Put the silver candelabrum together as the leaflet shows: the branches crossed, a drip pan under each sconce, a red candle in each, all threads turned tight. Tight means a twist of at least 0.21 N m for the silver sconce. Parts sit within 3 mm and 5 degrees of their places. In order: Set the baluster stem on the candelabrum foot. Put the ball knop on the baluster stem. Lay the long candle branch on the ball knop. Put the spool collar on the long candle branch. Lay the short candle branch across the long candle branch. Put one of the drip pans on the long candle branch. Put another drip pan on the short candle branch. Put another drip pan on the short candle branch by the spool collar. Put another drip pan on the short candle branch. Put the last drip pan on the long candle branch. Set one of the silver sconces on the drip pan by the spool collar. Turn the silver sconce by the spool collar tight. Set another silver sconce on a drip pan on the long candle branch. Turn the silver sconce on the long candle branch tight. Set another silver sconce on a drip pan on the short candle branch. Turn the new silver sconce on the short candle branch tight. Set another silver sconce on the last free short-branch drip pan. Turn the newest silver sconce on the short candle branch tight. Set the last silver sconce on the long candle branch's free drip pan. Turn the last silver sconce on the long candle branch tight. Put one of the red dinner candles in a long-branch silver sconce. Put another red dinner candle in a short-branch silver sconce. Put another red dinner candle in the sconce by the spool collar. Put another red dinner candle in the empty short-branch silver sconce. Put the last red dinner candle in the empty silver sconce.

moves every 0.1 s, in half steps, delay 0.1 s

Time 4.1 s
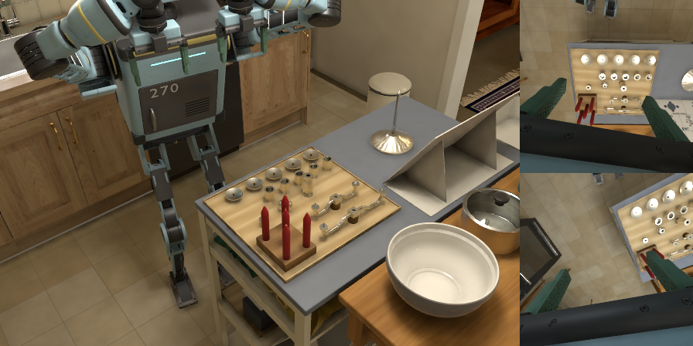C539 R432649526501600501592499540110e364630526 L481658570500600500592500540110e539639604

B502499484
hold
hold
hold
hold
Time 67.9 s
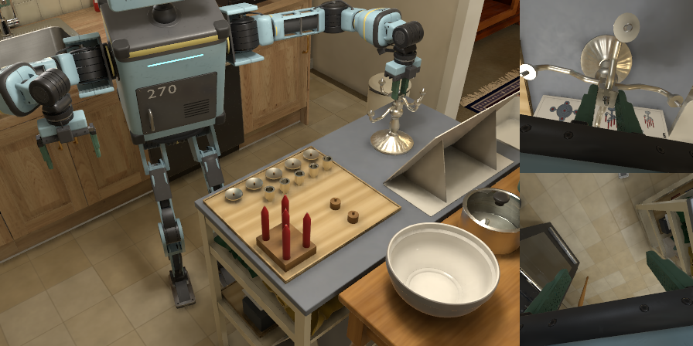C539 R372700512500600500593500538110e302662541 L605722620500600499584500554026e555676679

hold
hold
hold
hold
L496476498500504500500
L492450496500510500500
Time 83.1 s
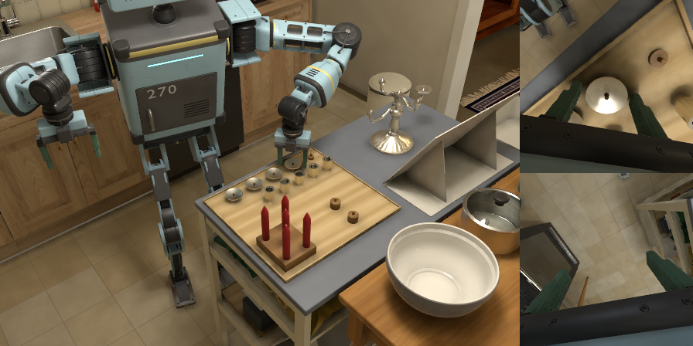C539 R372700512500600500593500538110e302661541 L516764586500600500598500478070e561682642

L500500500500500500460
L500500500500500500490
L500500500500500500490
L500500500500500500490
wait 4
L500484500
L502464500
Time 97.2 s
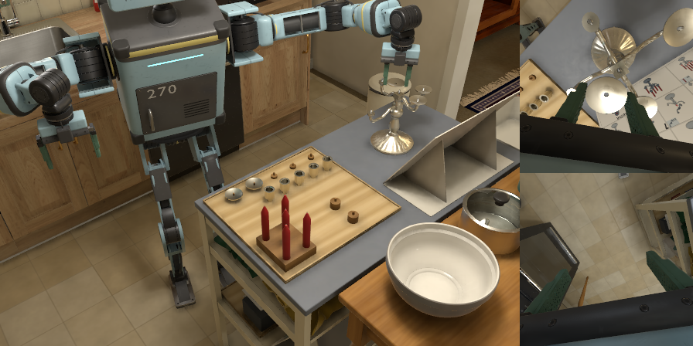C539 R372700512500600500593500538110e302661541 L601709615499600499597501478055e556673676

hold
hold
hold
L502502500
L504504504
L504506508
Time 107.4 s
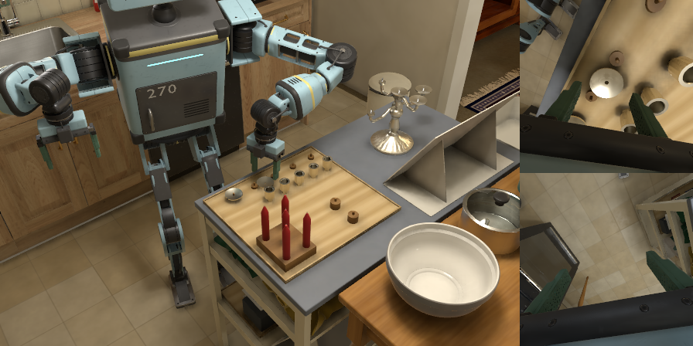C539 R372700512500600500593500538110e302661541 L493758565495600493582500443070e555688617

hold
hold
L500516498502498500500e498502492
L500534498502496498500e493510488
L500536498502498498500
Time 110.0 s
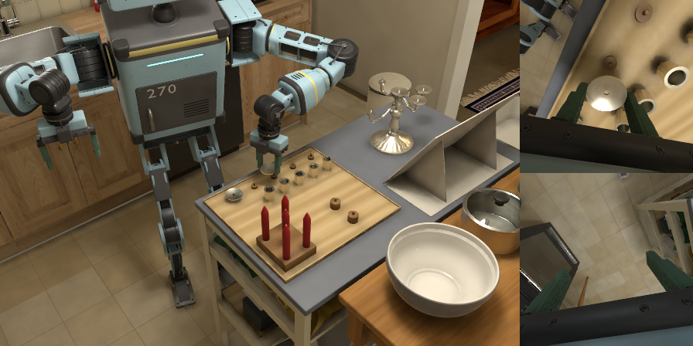C539 R372700512500600500593500538110e302661541 L500749569496600495584500446054e558683624

L577440554502496500500e524460603
L583448557502496498500e516466609
L586454559502494498500e506476612
L586456559
L588458559502496498500
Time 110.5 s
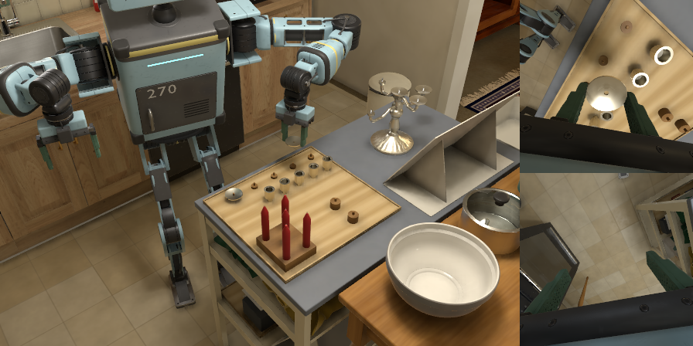C539 R372700512500600500593500538110e302661541 L522735584497600495586500450054e561675654

L588460559502494498500
L588458559502494500500
L588458561502496500500
L586458559502496498500
L586458559504494498500
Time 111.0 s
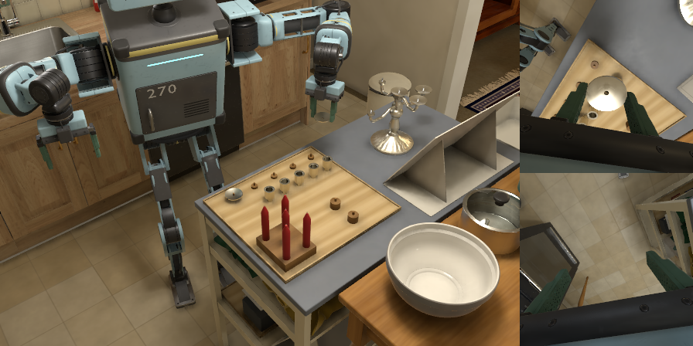C539 R372700512500600500593500538110e302661541 L545724600498600496588500453054e555674679

L588460559e477506553
L588460559502496498500e478510541
L588458559502494498500
L588458559502494498500
L588462559502496498500
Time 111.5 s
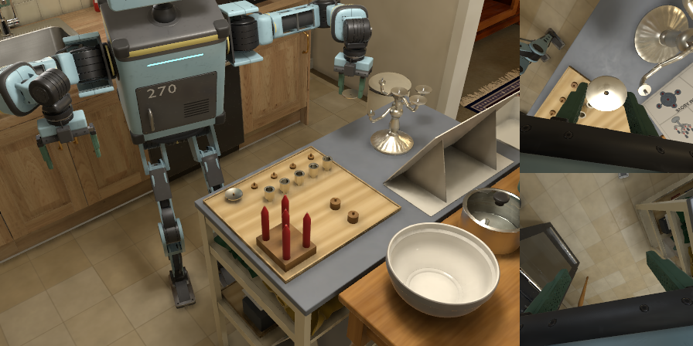C539 R372700512500600500593500538110e302661541 L569712616499600497591500458054e549675690

L588464559502496498500
L586472559502496498500
L579482556502496498500e500504500
L560502541502496498500
L540518526502496498500
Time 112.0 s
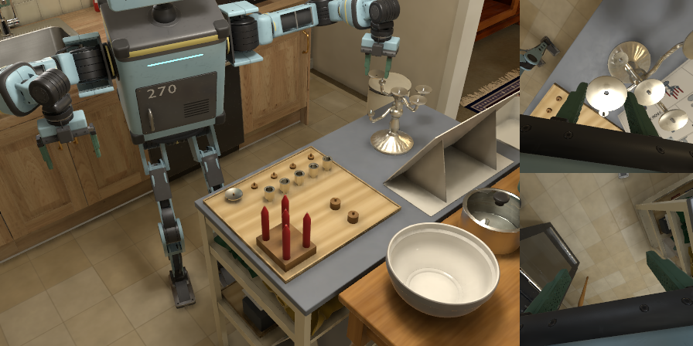C539 R372700512500600500593500538110e302661541 L590707631499600498592500461054e548676692

L519516511
L506506502
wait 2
L500500500
hold
L500502502
L502504506
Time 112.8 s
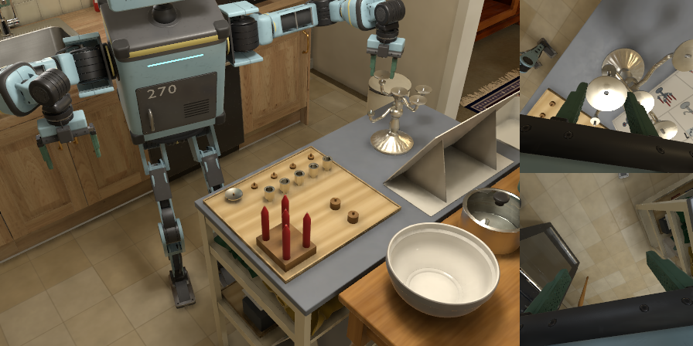C539 R372700512500600500593500538110e302661541 L592709632500600499592499462054e548675693

L502504508498500500500
L502504508496500502500
L502506508
L505506510498500500500
L505506510496500500500
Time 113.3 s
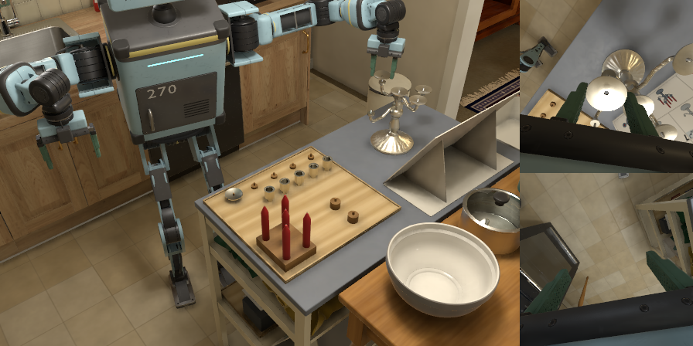C539 R372700512500600500593500538110e302661541 L593710634499600497592500461054e547676694

L503504510
L503504510498500500500
L504506508498500500500
L504508506
L502510504498500500500
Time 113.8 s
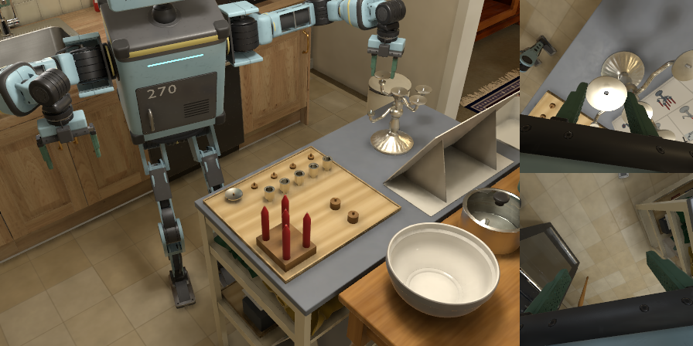C539 R372700512500600500593500538110e302661541 L594712637499600494592499461054e545676696

L500510502
L498510500
L500512498
L500512500
L500512500
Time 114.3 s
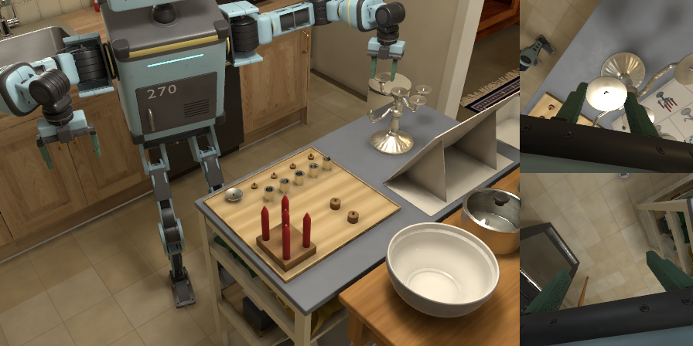C539 R372700512500600500593500538110e302661541 L594715637499600494592498461054e545676697

L500508500
hold
hold
L500502500500500500516
hold
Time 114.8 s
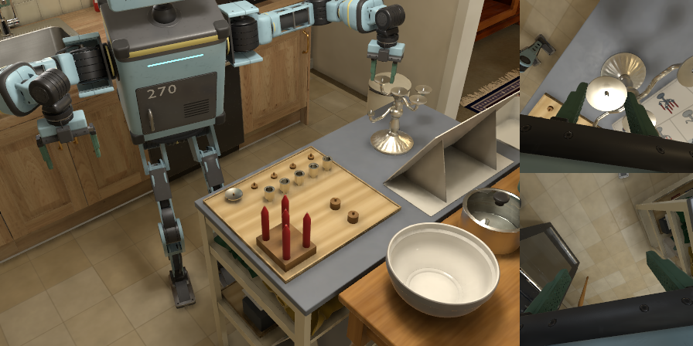C539 R372700512500600500593500538110e302661541 L594716637499600494592498461054e544676697

L500500500
hold
hold
hold
L492480492
L477460483
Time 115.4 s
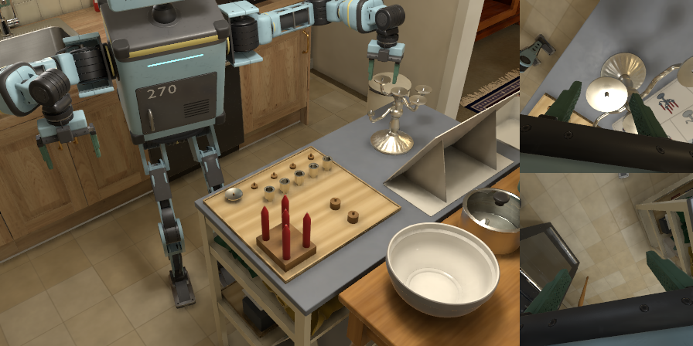C539 R372700512500600500593500538110e302661541 L594716637499600494592499462070e544676697

L452462465e507502490
L429480448502500502500e507502490
L414498439e509502487
L410510437
L408520435500500500500
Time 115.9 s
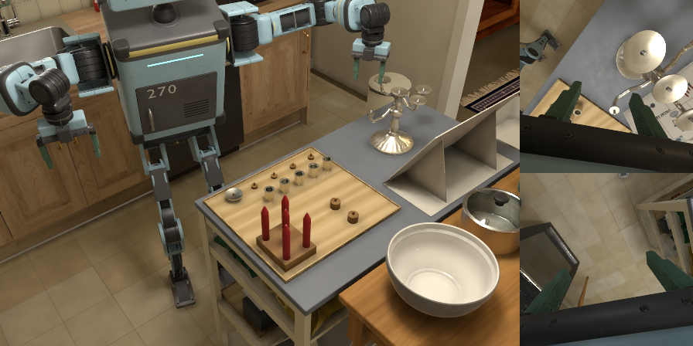C539 R372700512500600500593500538110e302661541 L575710623499600495592499462070e546676695

L408528435
L410530435
R500500500 L410530437502500502500
L410530437
L410530435
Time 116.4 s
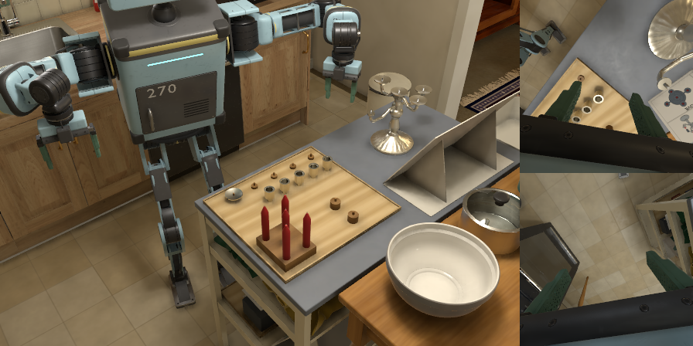C539 R372700512500600500593500538110e302661541 L551718606499600496592499462070e552674685

L410530435
L410528437500500500500
L410528437
L410528435e524498390
L412530435e515496381
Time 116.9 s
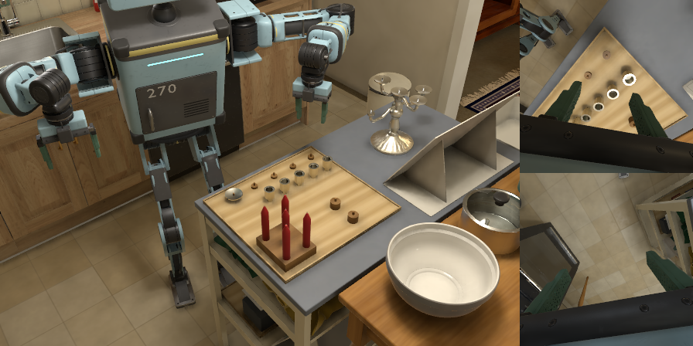C539 R372700512500600500593500538110e302661541 L526726589499600497592500462070e560673660

L412528437502500500500
L410528439
L410528437
L412530437
L412530437e467512380
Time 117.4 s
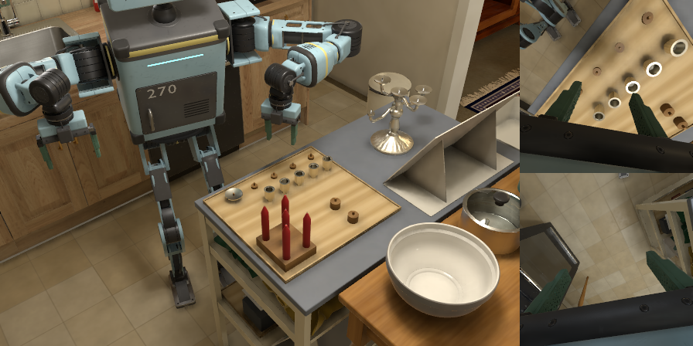C539 R372700512500600500593500538110e302661541 L502734572500600498592500462070e559675626

L412532437e457512384
L412534437500502500500e448518389
L414540441502500500500e442524397
L416546441e439528407
L425556448
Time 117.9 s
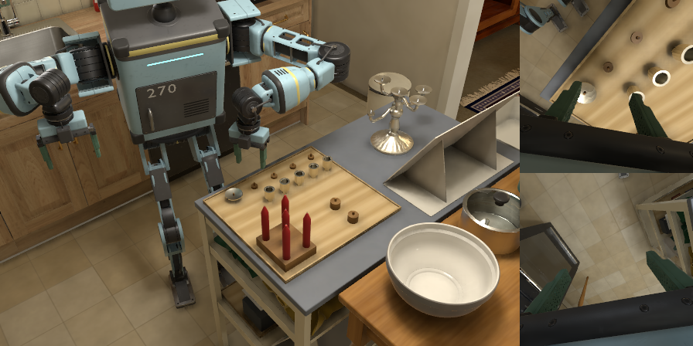C539 R372700512500600500593500538110e302661541 L481742557500600500592500462070e548679601

L437560456
L460558472500502500500
L481548485
L496528494
hold
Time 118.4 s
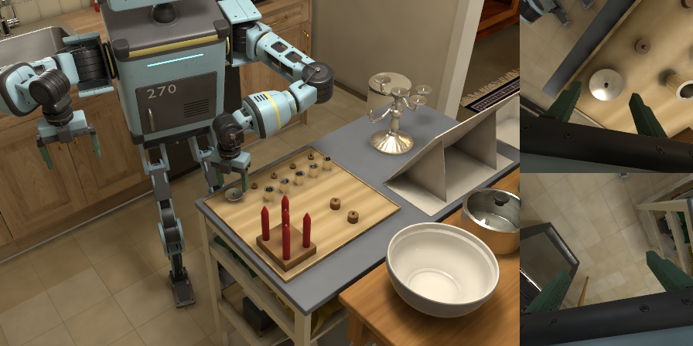C539 R372700512500600500593500538110e302661541 L469757549500600500592500461070e535689587

hold
hold
L500518500
L500534500
L500538502
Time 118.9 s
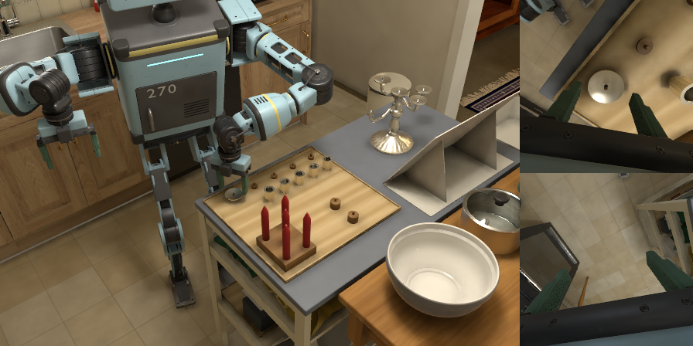C539 R372700512500600500593500538110e302661541 L469761549500600500592500461070e534691587

L500528500
L498516500
hold
L500500500
L500500500500500500460
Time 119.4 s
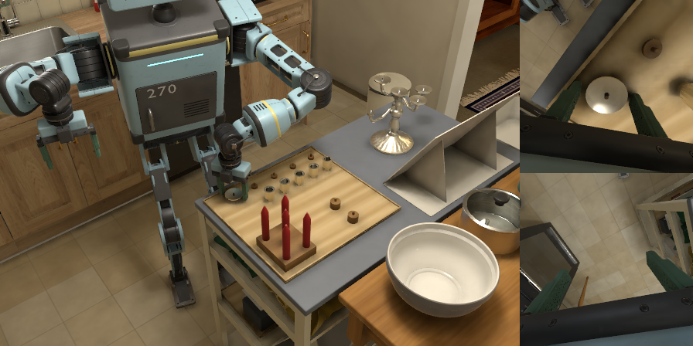C539 R372700512500600500593500538110e302661541 L469764549500600500592500461070e534693588

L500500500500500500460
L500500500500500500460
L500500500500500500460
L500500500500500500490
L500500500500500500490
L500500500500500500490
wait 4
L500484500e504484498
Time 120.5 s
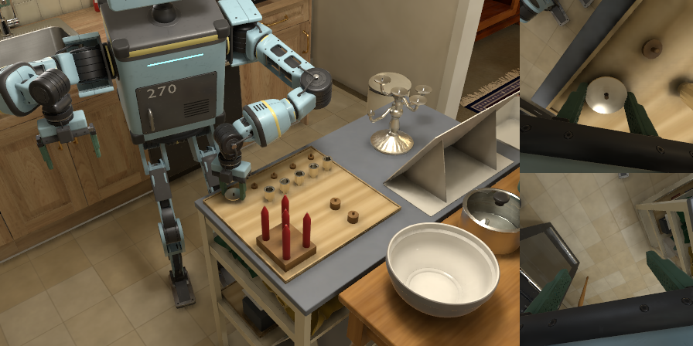C539 R372700512500600500593500538110e302661541 L469765549500600500592500461053e534693588

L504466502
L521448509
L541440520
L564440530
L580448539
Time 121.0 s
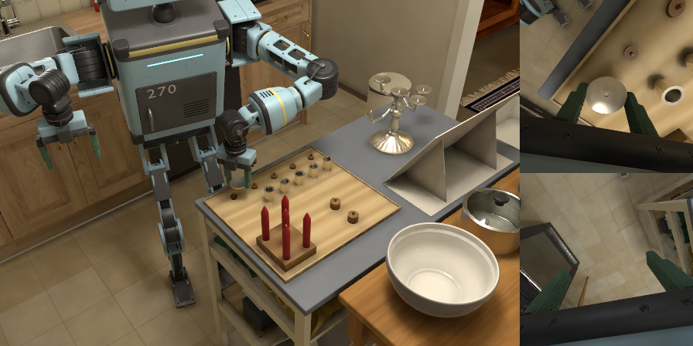C539 R372700512500600500593500538110e302661541 L477751553500600499592500461053e542685594

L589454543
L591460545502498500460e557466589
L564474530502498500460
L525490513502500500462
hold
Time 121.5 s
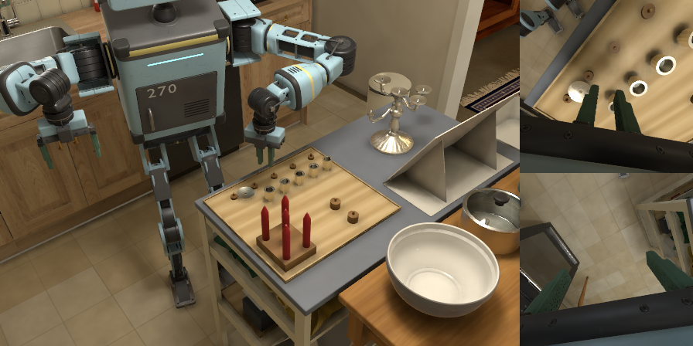C539 R372700512500600500593500538110e302661541 L495743562499600500592501462009e554679611

hold
L500500500500500500500
L494508496498500502540
L477522487498502502540
L459532478498504502540
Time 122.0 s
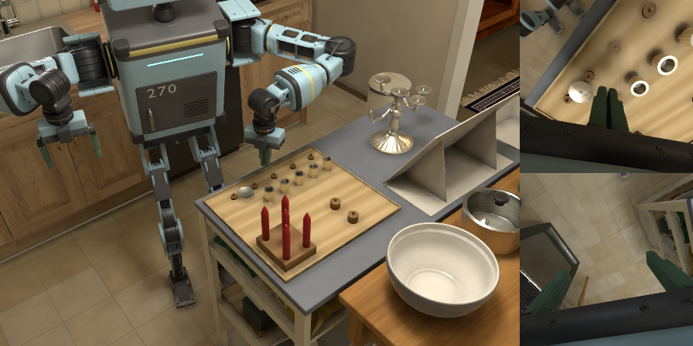C539 R372700512500600500593500538110e302661541 L493745560498600499592501461017e552680609

L444536469496506504540
L442534469496506504538
L446528473496506504500
L463528480496506504500
L479536489e487516487
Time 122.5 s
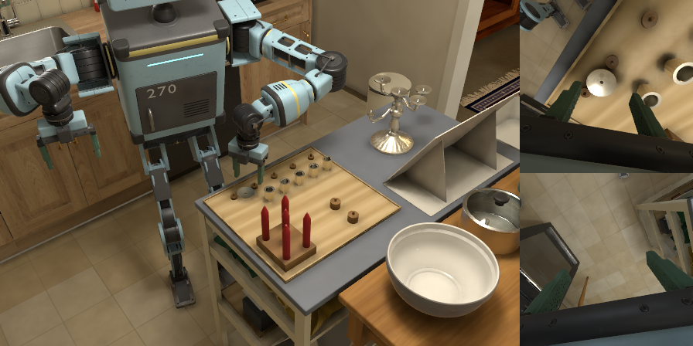C539 R372700512500600500593500538110e302661541 L479754553495600497590503456070e545687598

L494532496498502502500
L498516498
L500504500
hold
hold
L502506500502500496500
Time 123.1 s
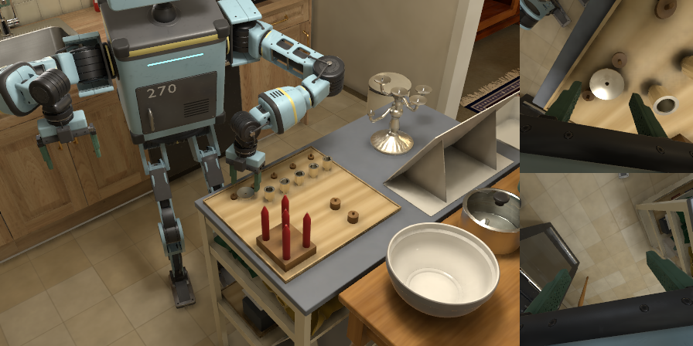C539 R372700512500600500593500538110e302661541 L478758552494600496589504455070e544689598

L500512500504500494500
L498522500506502492500
L498530500504502494500
L500530500502500496500
L500526500
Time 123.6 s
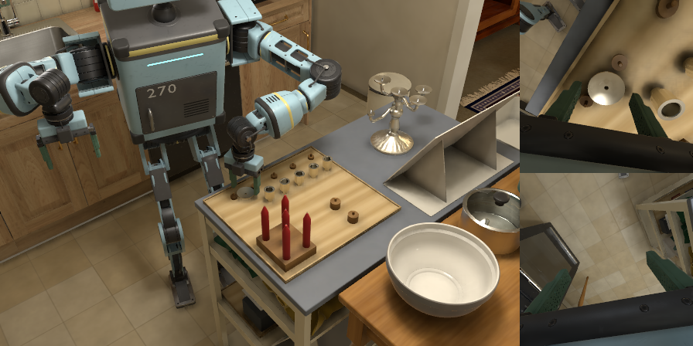C539 R371700512500600500593500538110e302661541 L478762552499600499589501455070e541690595

L498516500
hold
hold
L500498500500500500460
L500498500500500500460
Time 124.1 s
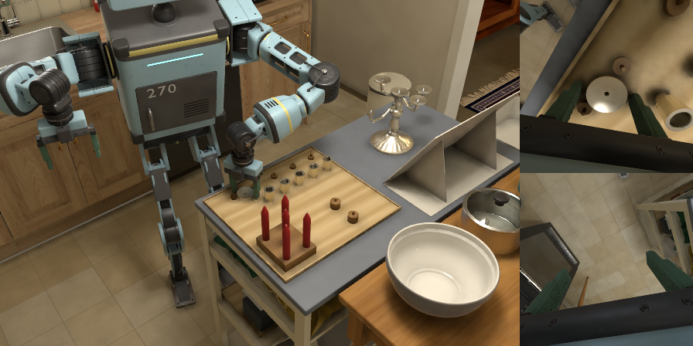C539 R372700512500600500593500538110e302661541 L478766552500600500589500455063e540692594

L500500500500500500460
L500500500500500500490
L500500500500500500490
L500500500500500500490
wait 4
L500484498
L504466500
L521448509
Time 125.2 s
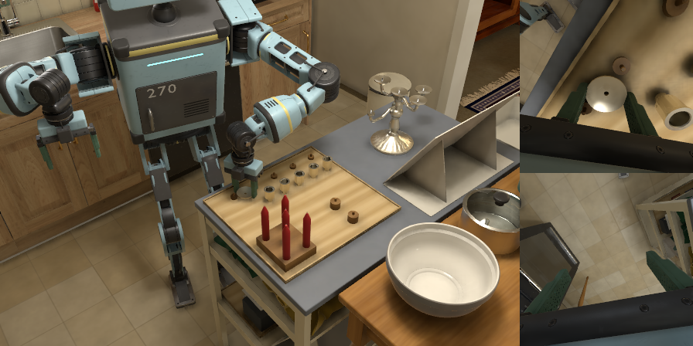C539 R372700512500600500593500538110e302661541 L478763552500600499589500455053e541691595

L541436522502498500500e536456534
L566434532
L582442539502498500500
L589452543502498500500
L591454545502498498500
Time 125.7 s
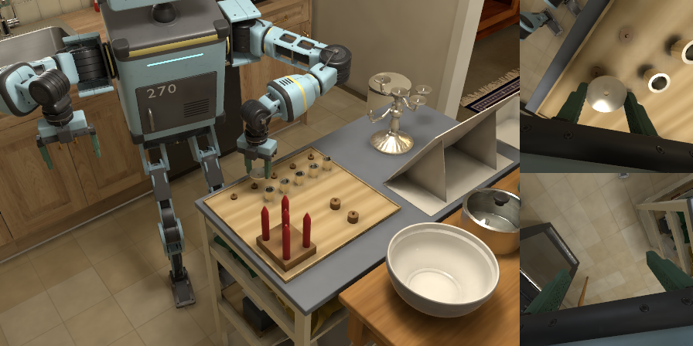C539 R372700512500600500593500538110e302661541 L491749559500600500590500456053e551682606

L593456545502498498500
L593458545e529472594
L593460545502498500500e521474595
L593460545502498498500
L593458543502498498500
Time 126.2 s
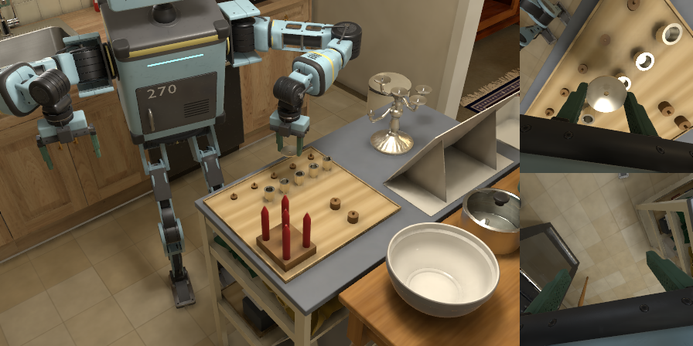C539 R372700512500600500593500538110e302661541 L518736572500600501591500458053e561674638

L593460545
L595458545502498500500
L593458545502496498500
L593458545
L593460545502498498500
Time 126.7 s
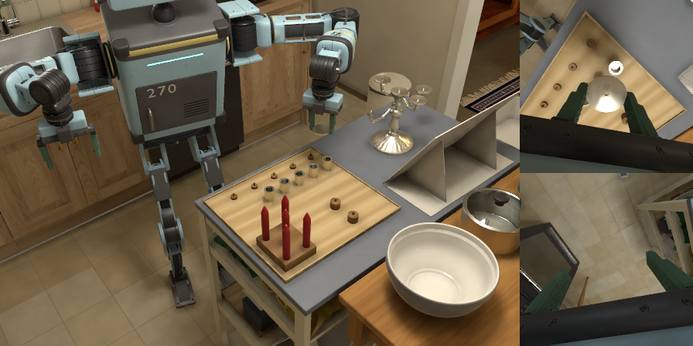C539 R372700512500600500593500538110e302661541 L543725584501600502591500459053e561673659

L593460545
L593464545502498500500
L593472543502498498500
L586482539502498498500
L564504530
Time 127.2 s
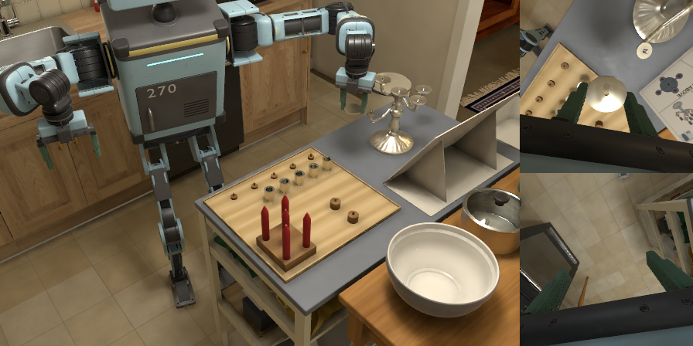C539 R372700512500600500593500538110e302661541 L569716596502600503592500461053e558673670

L539520520
L517516509502500498500
L504504502
hold
hold
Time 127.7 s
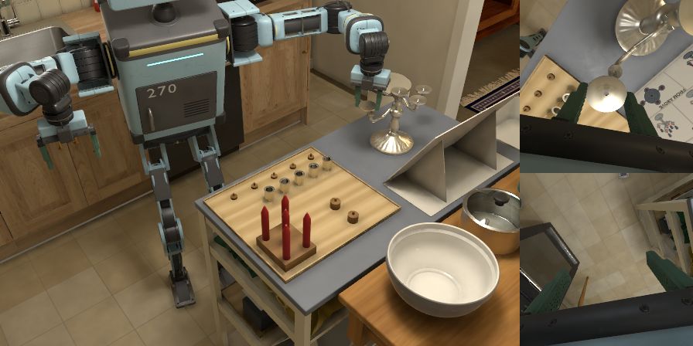C539 R372700512500600500593500538110e302661541 L576718599502600504592500461053e558673672

L500502500
L502504502
L506504506
L508504508
L506504508
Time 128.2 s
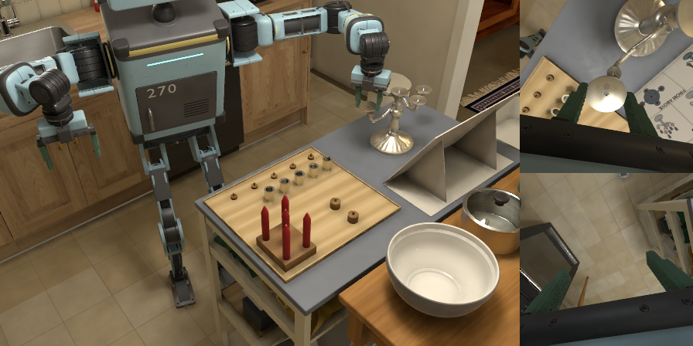C539 R372700512500600500593500538110e302661541 L577719600502600504592500461053e558673672

L506506508
L506506508
L508506508
L508504508
L506504508
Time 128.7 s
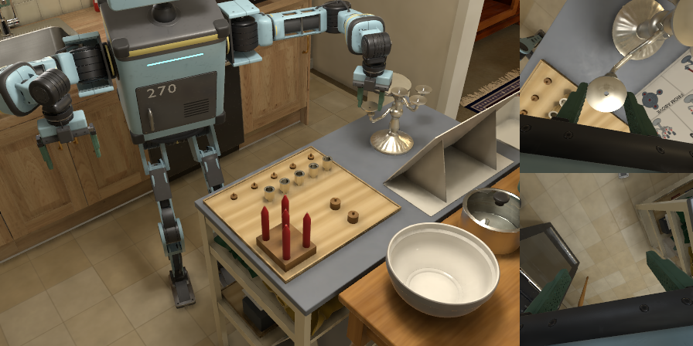C539 R372700512500600500593500538110e302661541 L579720602502600504592500461053e557673674

L506506508
L508506508
L506506508
L504508504
L500510500
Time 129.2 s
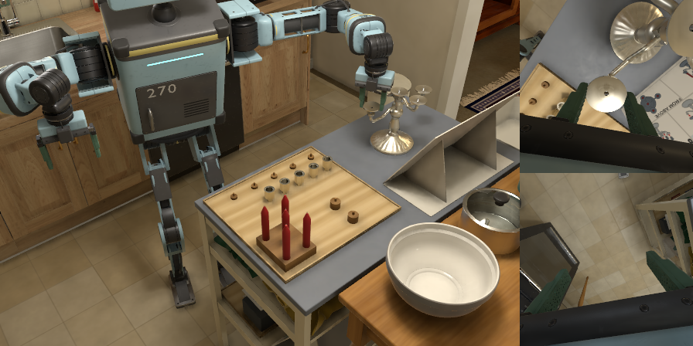C539 R372700512500600500593500538110e302661541 L580722604502600504592500461053e557673675

L500510500
L500512500
L500512500
L500512500
L500508500
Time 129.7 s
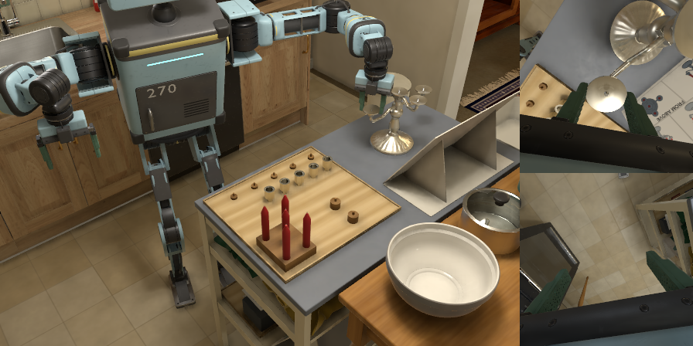C539 R372700512500600500593500538110e302661541 L581725604502600504592500461053e557674675

L500504500
hold
hold
L500500500500500500517
hold
hold
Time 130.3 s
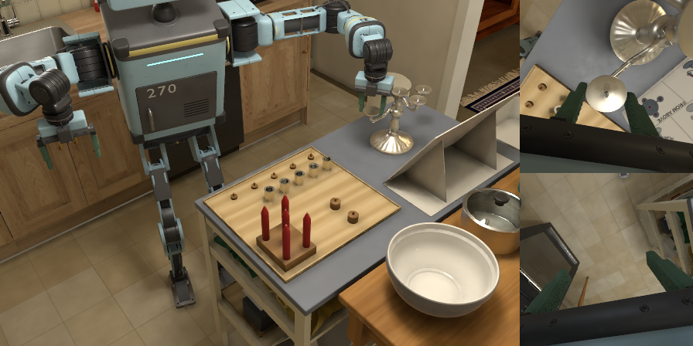C539 R372700512500600500593500538110e302661541 L581726604502600504592500461069e557674675

hold
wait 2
L492480496500498502500
L481462489498496502500
L456464470498494500500
L431478456498494500476
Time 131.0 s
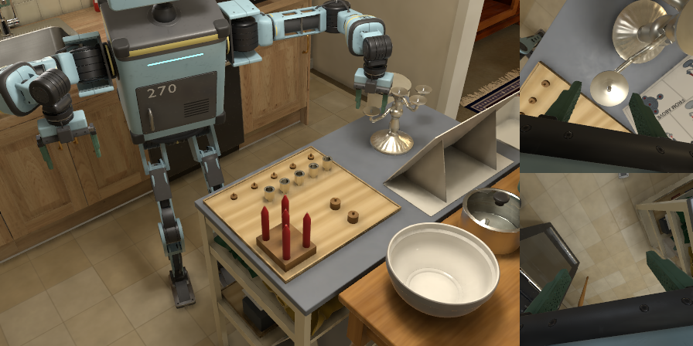C539 R372700512500600500593500538110e302661541 L578721602501600503593500463070e557673674

L417492447498494500500
L415502447500492502500
L417506449498492502500
L423508454498494502500
L436522462498494500500
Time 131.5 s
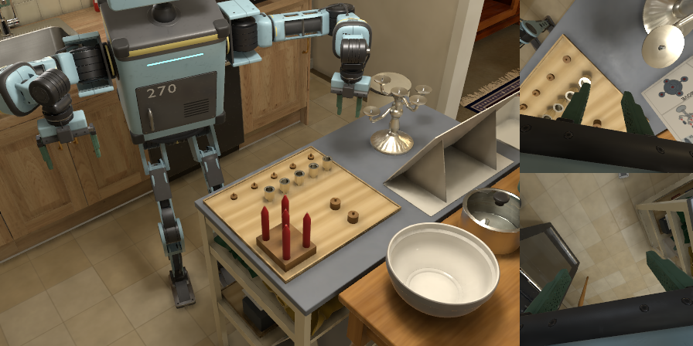C539 R372700512500600500593500538110e302661541 L556720589501600502595500469046e560673663

L450544469498494500500
L465570478498494502500
L477590485498494502500e503510486
L486594493498494500500
L492584496496494500500
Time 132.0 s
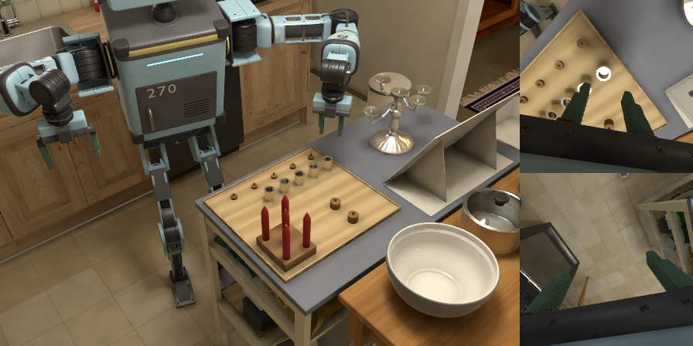C539 R372700512500600500593500538110e302662541 L545737582500600501597500475046e561676657

L496568498
L500550500498496500500
L500526500
hold
hold
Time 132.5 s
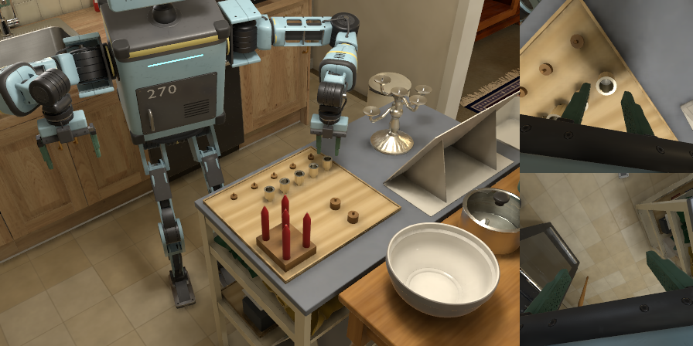C539 R372700512500600500593500538110e302661541 L544750582500600499598500478046e561679656

hold
L500516500
L500532500
L500542500
L500542500
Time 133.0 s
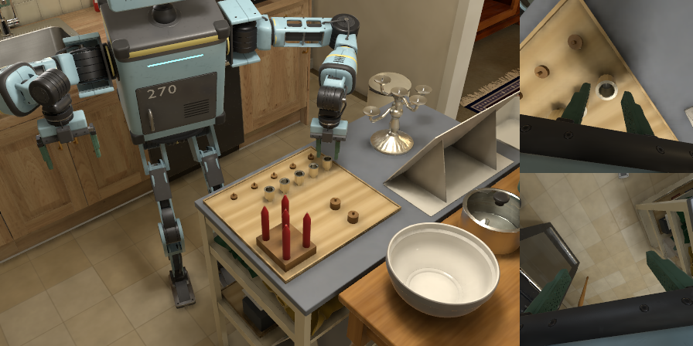C539 R372700512500600500593500538110e302661541 L544756582500600500598500478046e561680655

L500536500
L500526500
L500514500
hold
hold
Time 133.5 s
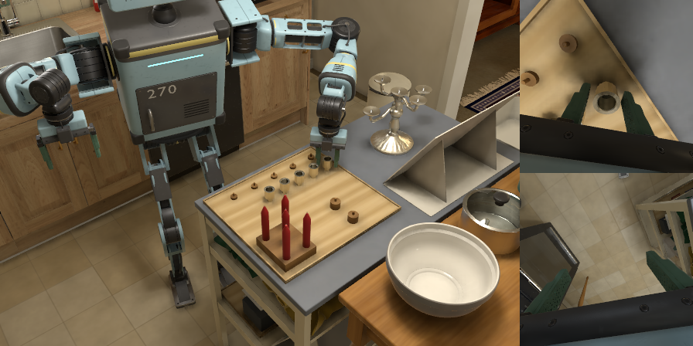C539 R372700512500600500593500538110e302661541 L544762582500600499598500478046e561682653

L500500500500500500460
L500500500500500500460
L500500500500500500460
hold
hold
